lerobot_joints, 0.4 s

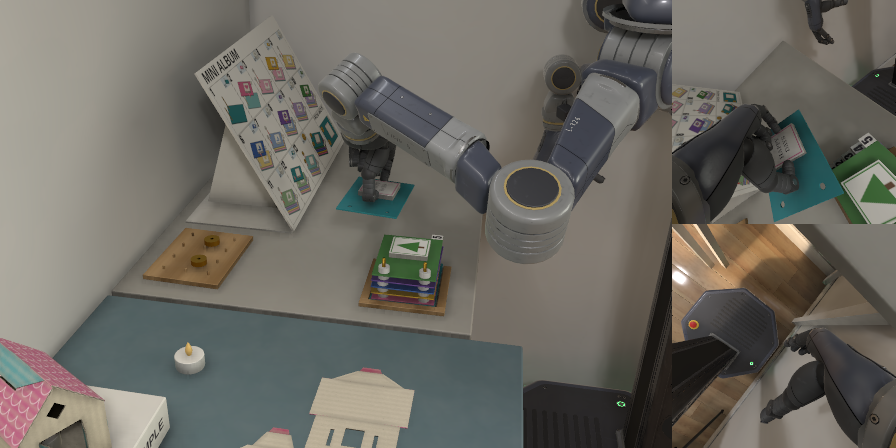R joints 2 -45 -4 143 2 -101 0, 102 -169 761, -65 4 -76, 76 7 -64, 96, tips 15 -12 123, 21 106 124, 4 106 125, -13 107 122, -28 104 102. L joints 56 69 -76 93 101 -86 -61, 435 174 889, 1 0 -100, 9 100 0, 28, tips 16 -18 107, 16 -77 108, 7 -45 63, -10 -43 56, -22 -42 51. Torso joints 509. Base. Camera 273 1249 1401, 19 -87 -46, -98 -21 0
{"right_j1.pos": 1.9, "right_j2.pos": -44.9, "right_j3.pos": -4.1, "right_j4.pos": 142.5, "right_j5.pos": 1.8, "right_j6.pos": -100.9, "right_j7.pos": -0.3, "right_grip.pos": 100, "right_thumb_x.pos": 14.9, "right_thumb_y.pos": -12.0, "right_thumb_z.pos": 123.1, "right_index_x.pos": 21.1, "right_index_y.pos": 105.7, "right_index_z.pos": 124.2, "right_middle_x.pos": 3.9, "right_middle_y.pos": 106.3, "right_middle_z.pos": 125.3, "right_ring_x.pos": -12.5, "right_ring_y.pos": 106.7, "right_ring_z.pos": 121.6, "right_little_x.pos": -28.2, "right_little_y.pos": 104.4, "right_little_z.pos": 102.2, "left_j1.pos": 55.8, "left_j2.pos": 68.7, "left_j3.pos": -75.7, "left_j4.pos": 92.6, "left_j5.pos": 101.1, "left_j6.pos": -86.3, "left_j7.pos": -61.1, "left_grip.pos": 29, "left_thumb_x.pos": 15.8, "left_thumb_y.pos": -17.8, "left_thumb_z.pos": 106.9, "left_index_x.pos": 15.9, "left_index_y.pos": -77.5, "left_index_z.pos": 107.6, "left_middle_x.pos": 6.7, "left_middle_y.pos": -44.7, "left_middle_z.pos": 62.9, "left_ring_x.pos": -9.9, "left_ring_y.pos": -42.6, "left_ring_z.pos": 56.0, "left_little_x.pos": -21.7, "left_little_y.pos": -41.6, "left_little_z.pos": 50.9, "t1.pos": 509.2, "forward.pos": 0.0, "left.pos": 0.0, "turn_left.pos": 0.0}

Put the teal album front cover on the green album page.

{"right_j1.pos": 1.9, "right_j2.pos": -44.8, "right_j3.pos": -4.1, "right_j4.pos": 142.4, "right_j5.pos": 1.7, "right_j6.pos": -100.9, "right_j7.pos": -0.3, "right_grip.pos": 100, "right_thumb_x.pos": 14.9, "right_thumb_y.pos": -12.0, "right_thumb_z.pos": 123.1, "right_index_x.pos": 21.1, "right_index_y.pos": 105.6, "right_index_z.pos": 124.2, "right_middle_x.pos": 3.9, "right_middle_y.pos": 106.3, "right_middle_z.pos": 125.3, "right_ring_x.pos": -12.6, "right_ring_y.pos": 106.7, "right_ring_z.pos": 121.6, "right_little_x.pos": -28.2, "right_little_y.pos": 104.3, "right_little_z.pos": 102.2, "left_j1.pos": 74.4, "left_j2.pos": 66.2, "left_j3.pos": -76.6, "left_j4.pos": 99.3, "left_j5.pos": 103.0, "left_j6.pos": -92.4, "left_j7.pos": -66.3, "left_grip.pos": 14, "left_thumb_x.pos": 15.8, "left_thumb_y.pos": -24.7, "left_thumb_z.pos": 105.1, "left_index_x.pos": 16.9, "left_index_y.pos": -68.6, "left_index_z.pos": 105.7, "left_middle_x.pos": 6.6, "left_middle_y.pos": -45.0, "left_middle_z.pos": 63.4, "left_ring_x.pos": -10.0, "left_ring_y.pos": -43.6, "left_ring_z.pos": 55.5, "left_little_x.pos": -21.4, "left_little_y.pos": -41.6, "left_little_z.pos": 50.8, "t1.pos": 509.9, "forward.pos": 0.0, "left.pos": 0.0, "turn_left.pos": 0.0}
